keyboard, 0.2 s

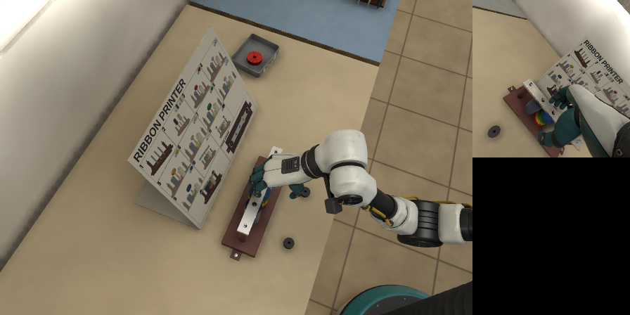R 128 828 363, 0 100 2, -100 0 9, 64, tips 15 7 124, 21 86 126, 3 86 125, -12 86 122, -28 89 109. Base. Camera 977, 4 88 48, 100 -5 0

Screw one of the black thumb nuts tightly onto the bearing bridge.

> d20 f4 s19 q8
